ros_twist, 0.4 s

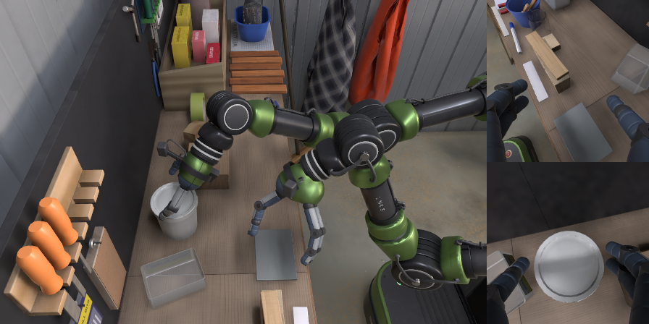R 897 -24 132, 54 -14 -83, -16 -98 6, 97, tips 0 -58 145, 12 55 147, -12 56 147. L 672 122 156, 33 59 -74, 82 -57 -9, 100, tips 0 59 145, 12 -58 147, -12 -58 147. Camera 747 500 779, -1 -69 -73, -100 2 -1

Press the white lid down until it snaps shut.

right_twist: {linear: {x: 0.007, y: -0.003, z: -0.001}, angular: {x: -0.02, y: -0.04, z: 0.00}}
right_gripper: {position: 0.086}
right_thumb: {thumb_x: 0.000, thumb_y: 0.022, thumb_z: 0.000}
right_index: {index_x: 0.000, index_y: -0.021, index_z: 0.000}
right_middle: {middle_x: 0.000, middle_y: -0.020, middle_z: 0.000}
left_twist: {linear: {x: -0.001, y: 0.000, z: 0.001}, angular: {x: 0.00, y: 0.00, z: 0.00}}
left_gripper: {position: 0.100}
left_thumb: {thumb_x: 0.000, thumb_y: 0.000, thumb_z: 0.000}
left_index: {index_x: 0.000, index_y: 0.000, index_z: 0.000}
left_middle: {middle_x: 0.000, middle_y: 0.000, middle_z: 0.000}
